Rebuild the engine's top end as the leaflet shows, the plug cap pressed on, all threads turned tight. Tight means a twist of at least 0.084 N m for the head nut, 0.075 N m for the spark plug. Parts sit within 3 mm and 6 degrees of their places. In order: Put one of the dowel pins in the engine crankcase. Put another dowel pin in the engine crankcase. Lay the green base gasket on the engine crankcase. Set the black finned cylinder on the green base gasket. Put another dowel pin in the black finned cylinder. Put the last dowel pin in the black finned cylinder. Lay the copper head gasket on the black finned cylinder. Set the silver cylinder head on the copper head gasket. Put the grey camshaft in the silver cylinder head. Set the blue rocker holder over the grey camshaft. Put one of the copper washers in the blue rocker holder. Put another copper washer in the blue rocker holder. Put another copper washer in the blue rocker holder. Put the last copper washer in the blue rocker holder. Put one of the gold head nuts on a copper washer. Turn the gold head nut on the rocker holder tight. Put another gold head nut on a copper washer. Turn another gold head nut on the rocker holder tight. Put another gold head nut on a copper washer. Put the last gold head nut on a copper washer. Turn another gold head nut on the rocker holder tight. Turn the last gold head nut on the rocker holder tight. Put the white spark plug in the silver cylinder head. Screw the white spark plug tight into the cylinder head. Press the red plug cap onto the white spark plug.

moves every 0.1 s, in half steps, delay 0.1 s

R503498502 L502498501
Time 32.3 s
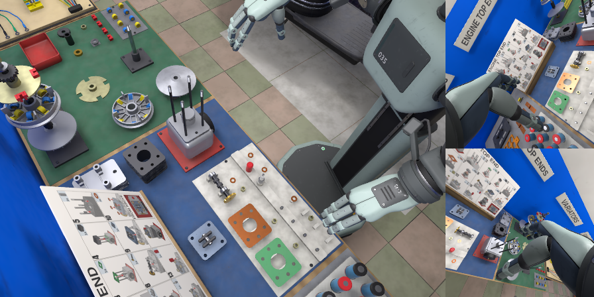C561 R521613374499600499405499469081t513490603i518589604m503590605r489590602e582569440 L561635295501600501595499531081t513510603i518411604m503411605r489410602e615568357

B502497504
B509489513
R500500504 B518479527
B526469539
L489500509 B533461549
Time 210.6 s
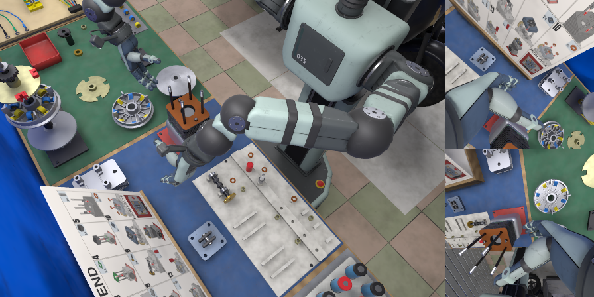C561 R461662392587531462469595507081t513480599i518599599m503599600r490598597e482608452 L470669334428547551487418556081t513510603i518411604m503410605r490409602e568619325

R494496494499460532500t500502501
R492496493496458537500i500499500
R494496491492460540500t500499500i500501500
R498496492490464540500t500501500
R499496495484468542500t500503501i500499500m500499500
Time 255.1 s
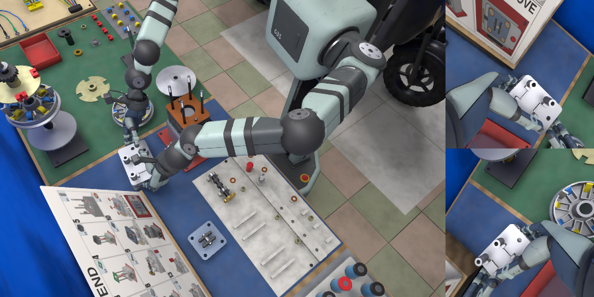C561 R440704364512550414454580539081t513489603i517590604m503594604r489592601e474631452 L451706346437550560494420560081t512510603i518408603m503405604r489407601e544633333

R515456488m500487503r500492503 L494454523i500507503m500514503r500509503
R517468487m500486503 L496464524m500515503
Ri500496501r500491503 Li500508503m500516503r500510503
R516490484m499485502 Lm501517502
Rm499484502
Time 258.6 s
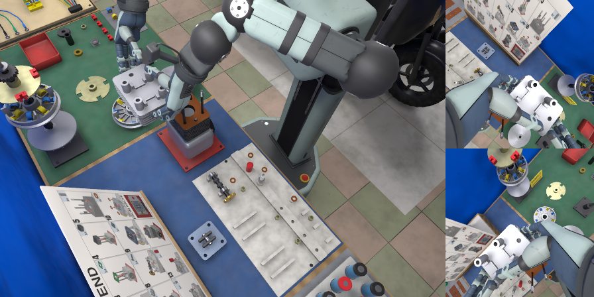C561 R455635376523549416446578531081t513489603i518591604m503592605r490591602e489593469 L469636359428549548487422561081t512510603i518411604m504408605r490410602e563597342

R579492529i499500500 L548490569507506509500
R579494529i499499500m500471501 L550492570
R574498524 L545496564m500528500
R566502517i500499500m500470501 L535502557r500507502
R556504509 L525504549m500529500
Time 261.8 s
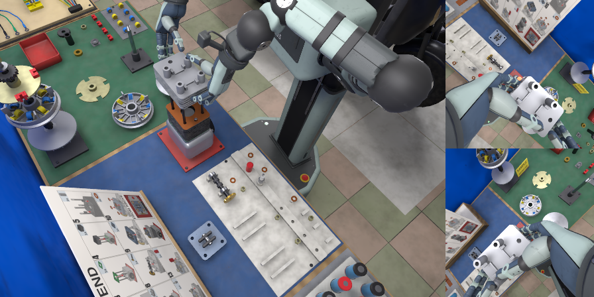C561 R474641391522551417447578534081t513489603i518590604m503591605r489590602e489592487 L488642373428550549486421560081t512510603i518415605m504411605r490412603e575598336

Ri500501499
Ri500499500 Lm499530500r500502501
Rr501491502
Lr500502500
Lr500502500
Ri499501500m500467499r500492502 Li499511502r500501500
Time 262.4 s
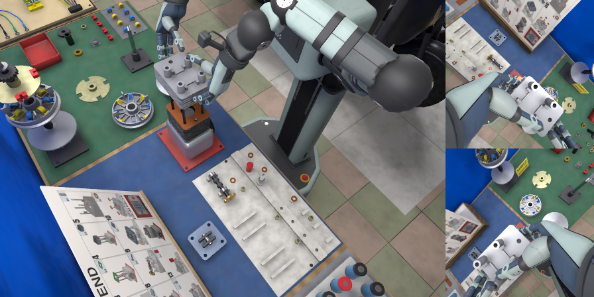C561 R474641391522551417447578534081t513489603i518588604m504591605r490590602e489592487 L488643373428549549487421560081t512510603i518414605m504410605r490411603e575598336

Li499512502
hold
hold
Li499512503m500530500r500501501
Lr499500501
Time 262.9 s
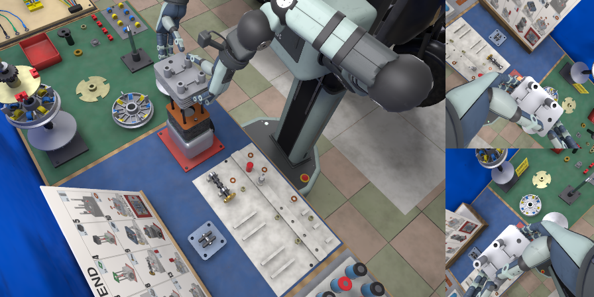C561 R474641391522551417447578534081t513489603i517590604m504591605r490590602e489592487 L488642373428549549487421560081t512510603i517415605m503410605r490411602e575598336

Li499511502
Ri500499500
Lr500501500
hold
hold
Ri501499501
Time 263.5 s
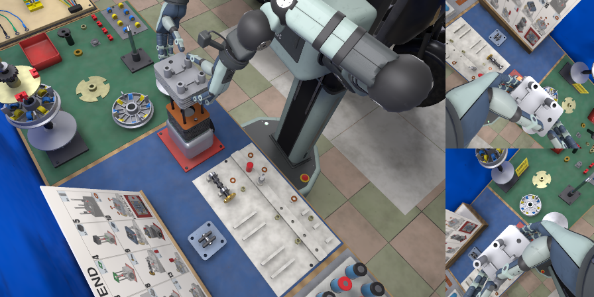C561 R474641391522551417447578534081t513489603i517589604m504591605r490590602e489592487 L488642373428549549487421560081t512510603i517414605m504410605r489410602e575598336

Lr500501500
Rr500493502
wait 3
Lm499530500
Ri500499500 Lr500502500
hold
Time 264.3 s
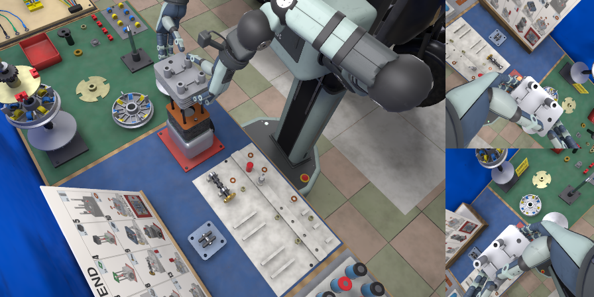C561 R474641391522551417447578534081t513489603i518589604m504591605r490590602e489592487 L488642373428549549487421560081t512510603i517414605m503410605r489410602e575598336

hold
Ri499499500
Li500512502
Lr501501500
Lm500530501r501500500
Ri500498500
Ri500497501 Li500511502
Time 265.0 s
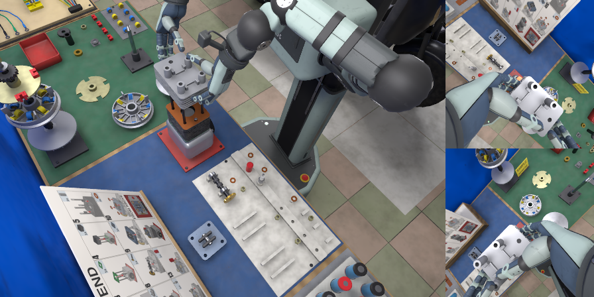C561 R474641391522551417447578534081t513489603i517589604m504591605r490590602e489592487 L488642373428549549487421560081t512510603i517414605m503410605r490410602e575598336

Ri500496501
Ri500495501 Lm500530500r500501501
Ri500494502m500467498 Lr499501501
Ri500493502 Lm499531500
Ri500491502 Lm499531500
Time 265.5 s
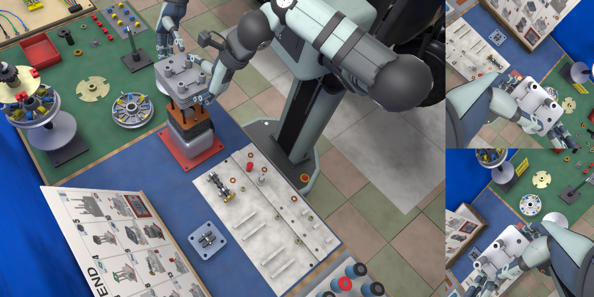C561 R474641391522551417447578534081t513489603i518587604m504590605r489590602e489592487 L488643373428549549486421560081t512510603i518414605m504409605r490410602e575598336

Ri500491502
Ri499490502m499468499 Li500512503
Ri499490502r500494501
Ri499490502m499469499r500495501 Li500513503m500532499
Ri500490502 Li500512502
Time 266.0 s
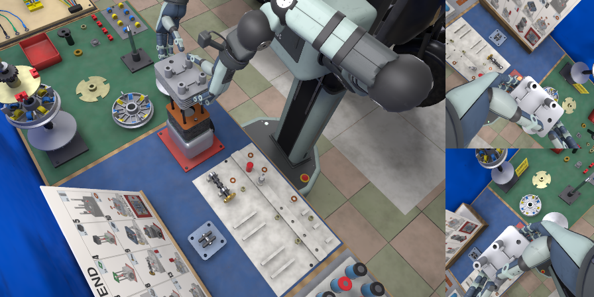C561 R474641391522551417447578534081t513490603i517585605m503589605r489588603e489592487 L488643373428550549486421560081t512510603i518413605m503409605r489410602e575598336

hold
Rm500470500r500496501
Rr501497501 Li500512503
hold
hold
Rm500470500r500497501 Lm500532498
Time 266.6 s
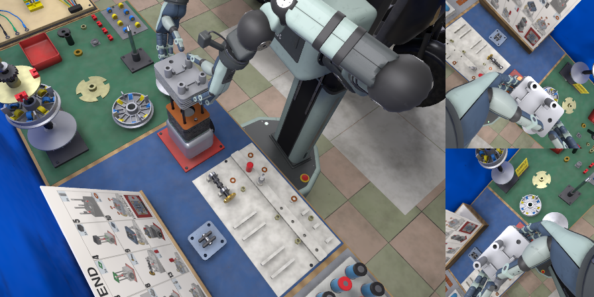C561 R474641391522551417447578534081t513490603i518585605m504589605r490589602e489592487 L488643373428550549486421560081t512510603i518413605m503409605r490410602e575598336

Rm499471500 Li500512502
Rr500497501
Rr500497501 Lm499532498
Rm500471501r500498501
Li499512502
Lr500501500
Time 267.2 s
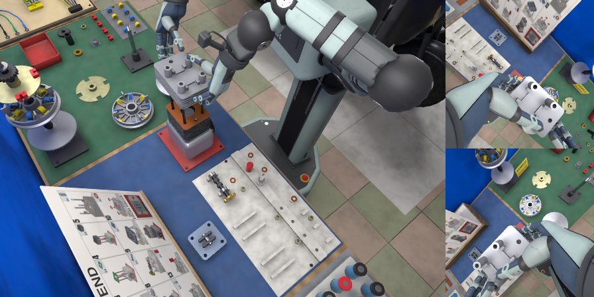C561 R474641391522551417447578534081t513490603i518586605m503590605r489590602e489592487 L488643373428550549486421560081t512510603i518415605m503411605r489410602e575598336

Li500512503m500531499
Lm500531499
Rr500496500 Li500511502
Rm499470500 Li500511502
hold
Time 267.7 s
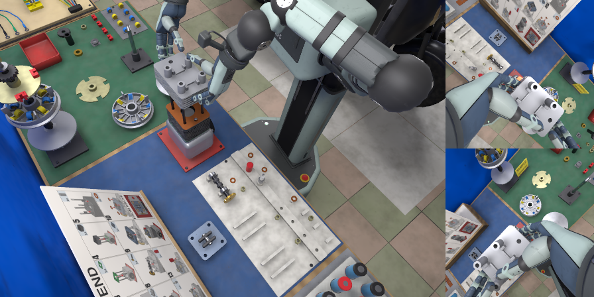C561 R474641391522551417447578534081t513489603i518586605m504591605r490590602e489592487 L488643373428550549486421560081t512510603i517414605m503411605r489410602e575598336

Rr500497501
Rm499469500
Lm500530499
hold
hold
Lm500530500r501500500
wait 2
Rr500497502 Lm499530500
hold
Lr499500500
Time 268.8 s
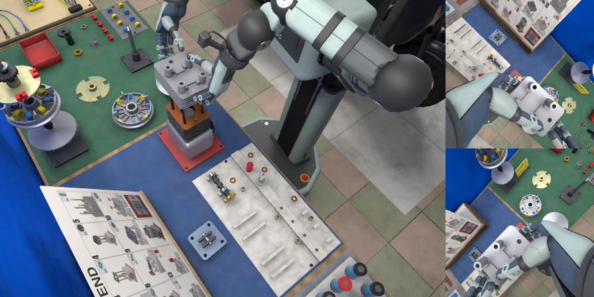C561 R474641391522551417447578534081t513489603i518586605m503591605r489590602e489592487 L488643373428550549486421560081t512510603i518414605m503410605r490410602e575598336

hold
R522488480m499468499 L488486523
R522476480r500496501 L490476524
R520468479 L488466523
R515466476r501496500 L482464521
R505470468 L472468514508506507500
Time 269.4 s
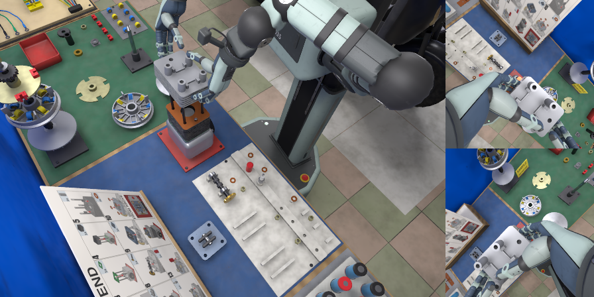C561 R474638391522551417447578534081t513489603i517586605m503590605r489590603e490591487 L488640373428549549486421560081t512510603i517414605m503410605r489410602e575597337

R488480456491494495500 L456478499
R475490445492492493500r500497501 L442488490510504508500
R470492441 L436490484511504506500
R470490441492494493500r500498501 L436488484
R471490443492494493500 L437488487508506507500
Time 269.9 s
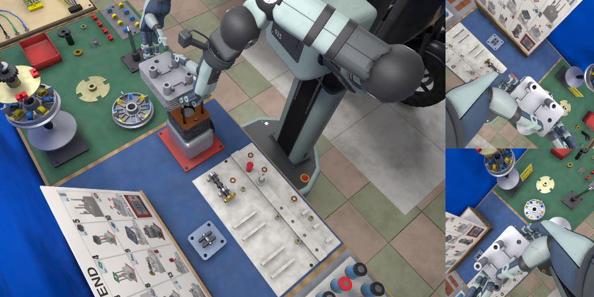C561 R465635384523552417448578534081t513489603i517585605m503590605r490589602e490591479 L479637367429550549484420558081t512510603i517414605m503410605r489410602e570596339

R473492444 L441488488
R473498444491494495500 L441494488508504507500
R477506445492494493500 L444504491
R485520452 L452518498506506506500
R495532460r500499500 L460526505
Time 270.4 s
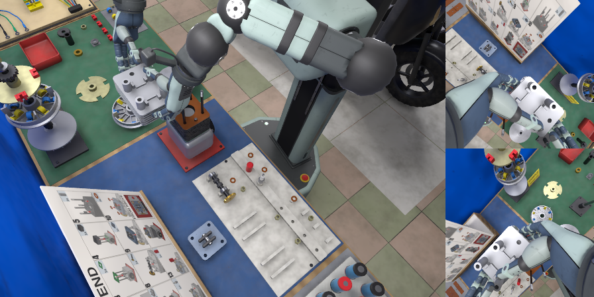C561 R452635374524552418450579535081t513489603i517585605m503590605r490589602e491594463 L466637357429550550483420557081t512510603i517414605m503410605r489410602e561597343

R503534467i500490502 L468528512
R510526472 L475522517i501511502
R519512477m500470500 L482508521e483524488
hold
Lm500530499
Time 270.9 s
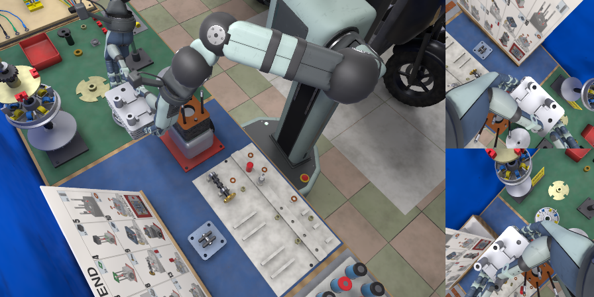C561 R446644370524552418450579535081t513490603i517585605m503589605r490589602e488599459 L461646353430551550483420557081t512510603i518414605m503411605r489410602e557601341

Rr500500501 Li500511502
hold
R522494480
Rm499471500 Lm500529500
Rr500499500 Li500511503
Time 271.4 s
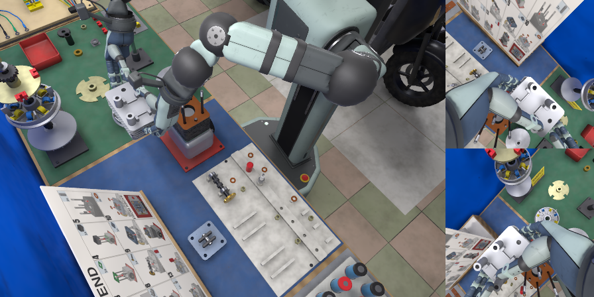C561 R447644371524552418450579535081t513490603i518585605m504589605r490590603e487599459 L461646353430551550483420557081t512510603i518415605m503411605r489410602e557602341

hold
Li500511502
Ri500489502 Li500511502
Li500510502
hold
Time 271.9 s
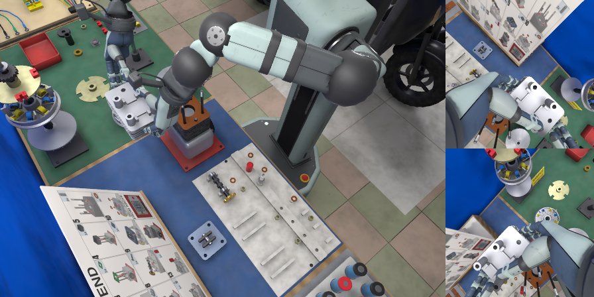C561 R447644370524552418450579535081t513490603i517585605m503589605r490590602e487599459 L461646353430551550483420557081t512510603i518415605m504411605r489410602e557602341

Rr500500499 Lm499529500
Rm499472500 Li500510502
hold
Lm500529500
Li500511502
Rr500500501 Lm500528500
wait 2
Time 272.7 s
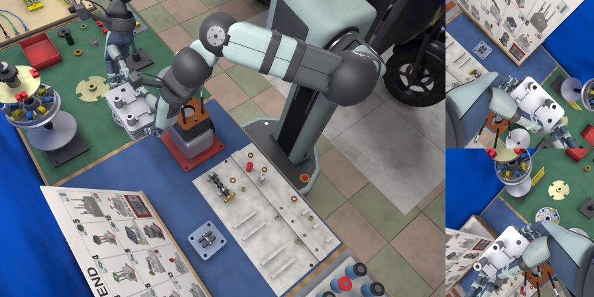C561 R446644370524552418450579535081t513490603i517585605m503589605r489590602e487599459 L461646353430551550483420557081t512510603i518414605m504411605r489410602e557602341

Lm499528500
hold
Li499511502
hold
Rm500473500
Li500511502
Rr500499500
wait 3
Li501511502
hold
Rm499473500
Li500512503m500527500
Rr500499500
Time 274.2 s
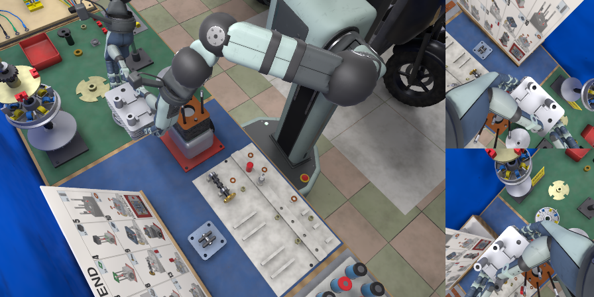C561 R446644370524552418450579535081t513490603i518584605m504589605r490590602e487599459 L461646353430551550483420557081t512510603i517414605m503411605r489410602e557602341

Li500511502
hold
hold
Rm499474501
hold
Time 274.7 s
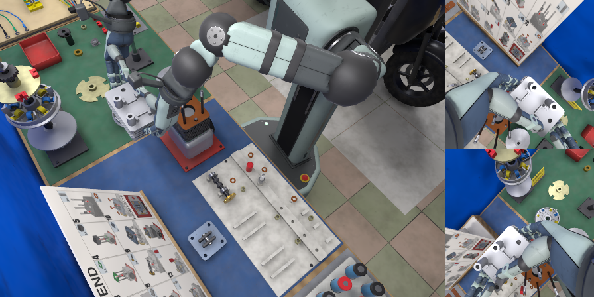C561 R446644370524552418450579535081t513490603i518584605m504589605r490590602e487599459 L461646353430551550483420557081t512510603i517414605m503411605r489410602e557602341

hold
Ri499489502 Li500512502
Rr499500500
Rm498473500
Ri500489502 Li501511502
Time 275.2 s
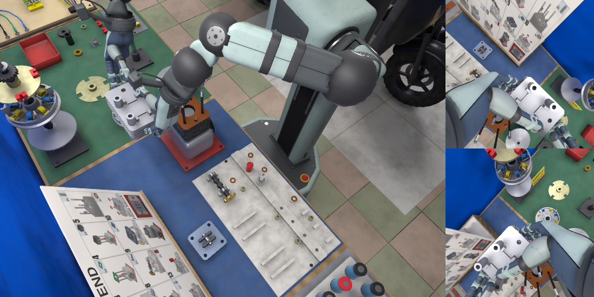C561 R447644370524551418450579535081t513490603i517585605m503590605r489590602e487599459 L461646353430551550483420557081t512510603i517415605m503411605r489410602e557602341

hold
Lm500526499
Rr501499500
Rr501500500 Li500511502
Rm500474500 Lm499526500
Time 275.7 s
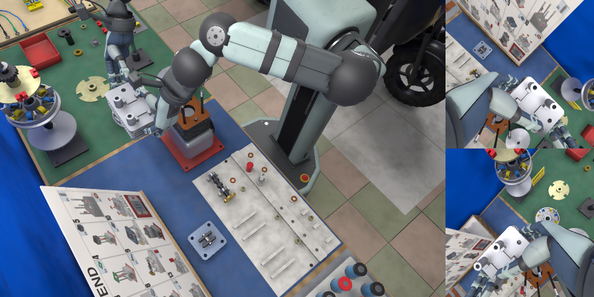C561 R447644370524551418450579535081t513490603i517585605m503590605r489590602e487599459 L461646353430551550483420557081t512510603i518415605m504411605r489410602e557602341

hold
hold
Ri501489502 Li499511502
hold
Lm499525501
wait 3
Ri500489502
hold
Lm500526501
hold
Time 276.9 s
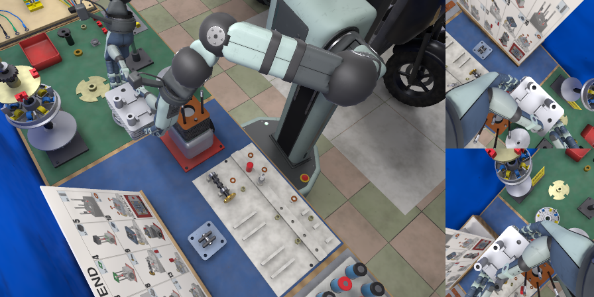C561 R447644370524551418450579535081t513490603i518585605m504590605r490591602e487599459 L461646353430550550483420557081t512510603i517414605m503410605r489410602e557602341

hold
Li501511502
hold
hold
Ri499489502
hold
hold
Lr501500500
hold
Ri500489502
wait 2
R529474489492494493500 L497470533507506505500r499500500
R537456496493494491500 L503452541508506503500
R547448506493496489500 L513444549508506503500
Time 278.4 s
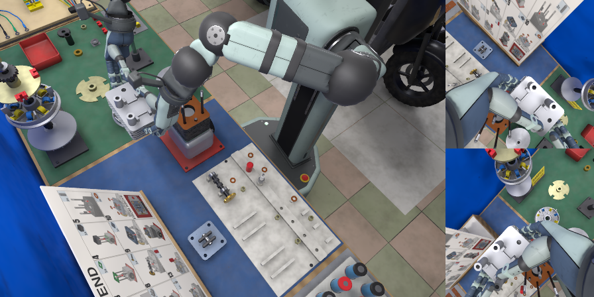C561 R447643371525551418450580535081t513490603i517585605m503590605r490591602e488598459 L462645353430551550482420557081t512510603i518414605m504410605r490409602e557601342

R557454513 L521448556508506503500i500512503m499527501
R567470519492494493500 L533464562
R578484525 L544482568r500501500
R584492527 L550490570
R584494527 L551492573
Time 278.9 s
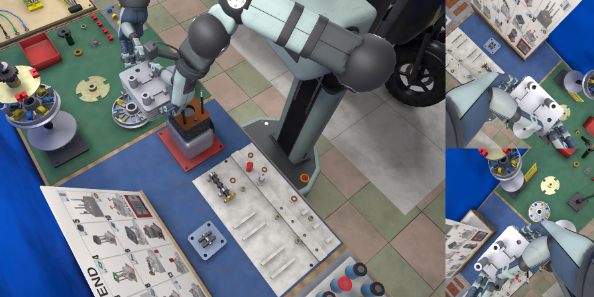C561 R457635379526551418453581536081t513490603i517585605m503590605r490591602e490592470 L472636362432553550480420556081t512510603i518413605m503409605r489409602e563596343

R577498522 L545498566508506507500m500529501
R568502517m499473500r500499501 L535502559r501501501
R558506510 L523504550i499513502
R548506502 L515506543
R537500492491494495500 L505500535m499530500r500502501
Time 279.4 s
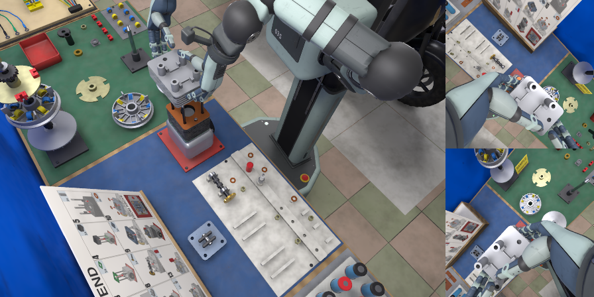C561 R471637389526551418453581536081t513490603i517585605m503590605r490591602e489591484 L485638372432553551479420556081t512510603i518413605m504409605r490409602e571596339

L495494528
R523492483r499498500 Li500513503
Li500514503r500502500
Ri500489502 Li500513503
Rm499472499r500498501 Li500512503m500531500r500502500
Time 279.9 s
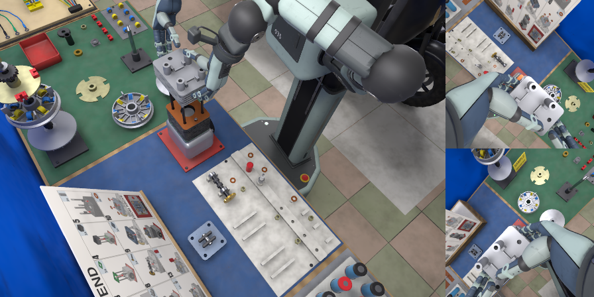C561 R473638391526551418453581536081t513489603i517586605m503590605r489591602e489592486 L487639373432553551479420557081t512510603i517413605m503409605r490409602e572596339

hold
Lr500502501
Rm499472500 Lm500531499
Rr500497500
Lm499532499
Rm499471500
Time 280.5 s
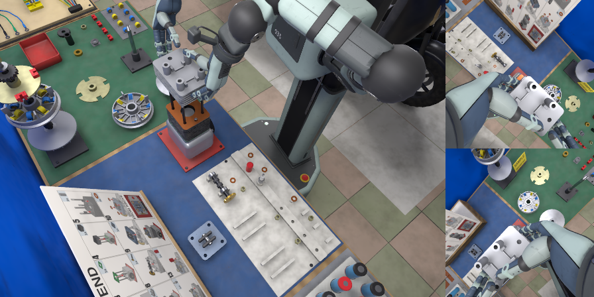C561 R473638391526551418453581536081t513489603i518586605m503590605r489590602e489592486 L487639373433554551479420557081t512510603i518413605m503409605r490410602e572596339

Rr500498501 Lr500502500
hold
Lm500532499
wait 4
Lr500501501
Rm499471501
Rm499470501
hold
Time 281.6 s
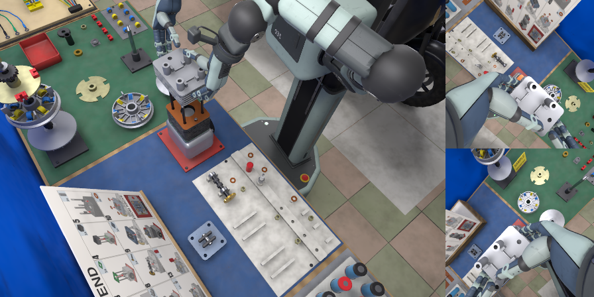C561 R473638391526551418453581536081t513489603i518586605m503590605r489590602e489592486 L487639373433554551479420557081t512510603i517413605m503410605r489410602e572596339

Lm501532499
Rr500497501 Li501512502
hold
hold
hold
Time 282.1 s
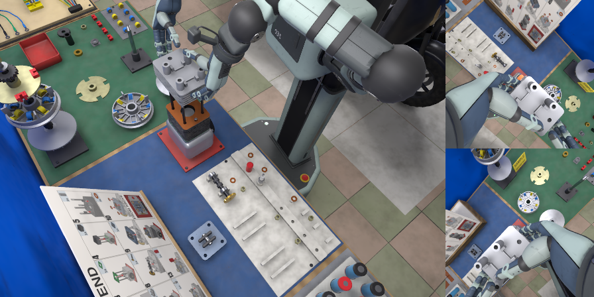C561 R473638391526552418453581536081t513489603i517586605m503590605r489590602e489592486 L487639373433554551479420557081t512510603i518414605m504410605r490410602e572596339

Li499512503
Ri501488503m499469500 Lm499532499r500501500
Li499512502
Ri500489502
Lr499501500
R522492480i500489502
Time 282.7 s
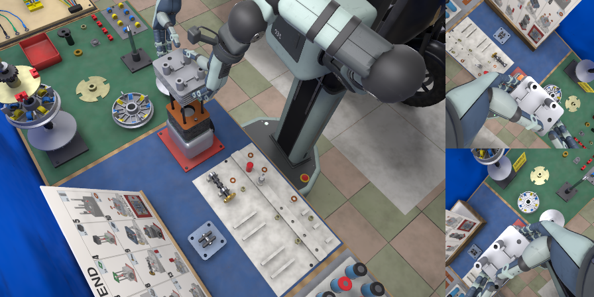C561 R473638391526552418453581536081t513489603i518586605m503590605r489590602e489592486 L487639373432554551479420557081t512510603i518414605m504410605r490410602e572596339

Li499512503
hold
Rm499469499 Li499512502
hold
hold
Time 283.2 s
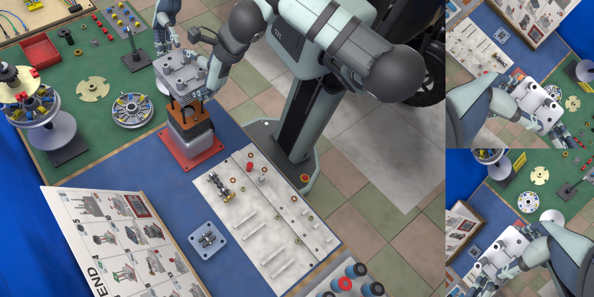C561 R473638391526552418453581536081t513489603i518586605m503591605r489590602e489592486 L487639373433554551479420557081t512510603i517414605m503410605r489410602e572596339

hold
Rm500468499 Li500512503r500501500
hold
Rr500497501
Li500512502
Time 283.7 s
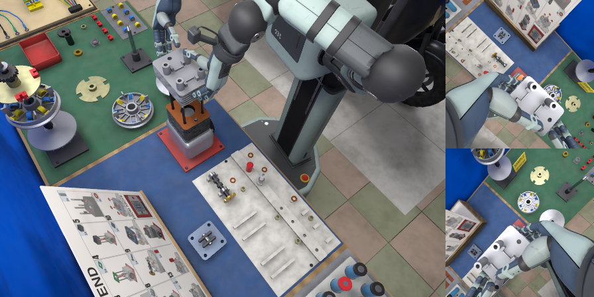C561 R473638391526552418453581536081t513489603i518586605m504590605r490590602e489592486 L487639373433554551479420557081t512510603i518414605m503410605r489410602e572596339

Lr501500501
hold
Rm499468499 Lm499532499
Ri499489502
Lr500501500
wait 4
Lr499501500
hold
hold
hold
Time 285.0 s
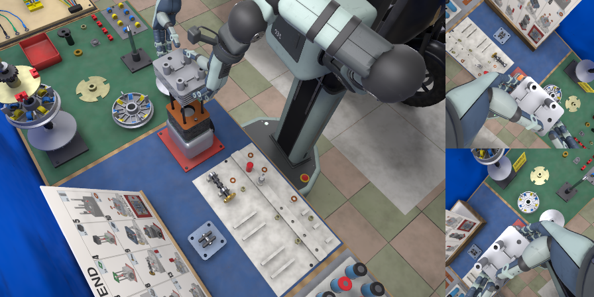C561 R473638391526552418453581536081t513489603i518585605m503590605r490590602e489592486 L487639373433554551479420557081t512510603i517414605m503410605r489410602e572596339

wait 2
Rr499497501 Lm500531499
L488494523
R522498478 L488500523507506511500
R522506478491496497500m499468498 L488506521r501500500
R522508478 L488506521
R522504478489494496500 L488504521
R522500480i500489502 L490500524m500531499
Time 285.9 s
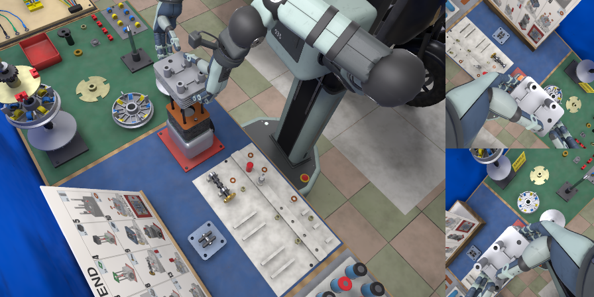C561 R473640390525552418453580537081t513489603i517585605m503589605r489589602e488592485 L487642373432553551480420557081t512510603i517414605m503410605r490410602e572597337

Rm500469499r500498500 L489494526
hold
Rr501499500 L487490525509506510500
Lr499501501
hold
hold
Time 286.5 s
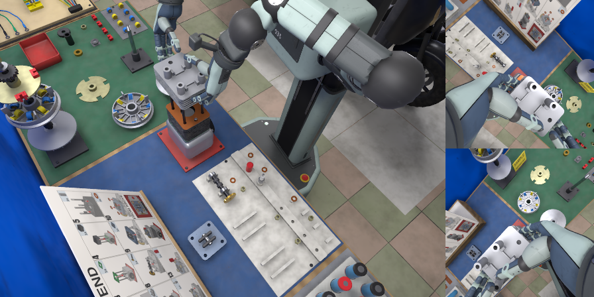C561 R473641390525552418453580536081t513490603i518585605m503589605r490589602e488593486 L487642373432553551480420557081t512510603i518414605m503410605r490410602e572598337

hold
Lm500531500r500501500
hold
Rm499470499r500499501
Lr500501500
Rm499470500
Rr499499500
hold
hold
hold
hold
hold
hold
Rr500499501
hold
hold
hold
hold
hold
Rr500498500
hold
Ri500489502
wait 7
Rr501499500
hold
hold
hold
hold
Rr500498501
Rm500470500r499498501
hold
R524496481 L488496523
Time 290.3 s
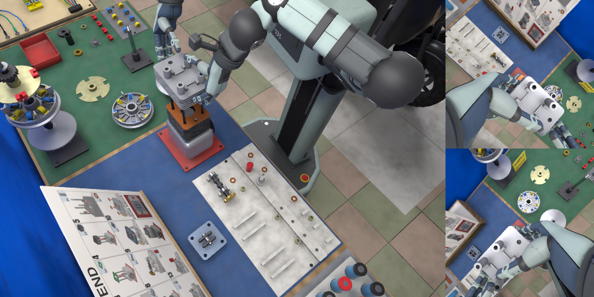C561 R473641390525552418453580536081t513490603i518585605m504590605r490590602e488593486 L487642373432553551480420557081t512510603i518414605m503410605r489410602e572598337

R524514481 L488514523
R522536478e470530494 L488534523
R520548477e467536493 L488548523
R520552479 L488552523
R522552480 L488552523m500531499
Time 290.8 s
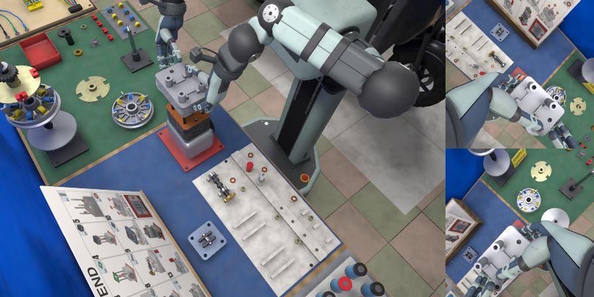C561 R473651390525552418453580536081t513490603i518585605m504590605r490590602e484596485 L487652373432553551481420557081t512510603i518414605m504410605r490410602e571601334

R524546481489494494500m499470500 L488546523508504507500
R522532480 L490532524
R522520480 L490518524i500512503
R522514480 L488512523509504510500e487524489
R522510480 L488508523i500511502
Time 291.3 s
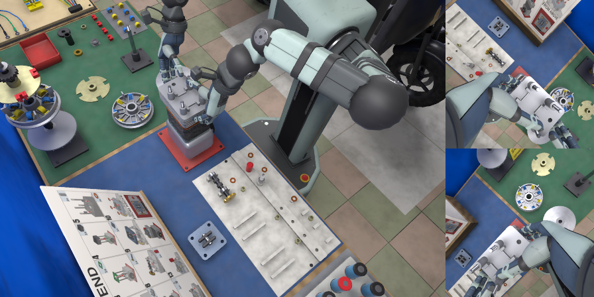C561 R473662390526552418453580536081t513490603i518585605m504590605r490590602e480601485 L487663373433554551480420557081t512510603i518414605m504410605r490410602e569606332

Rr499499500 L488502523
Rm499470500 Li500511502m499530500
hold
Li499511502
Lr500499500
hold
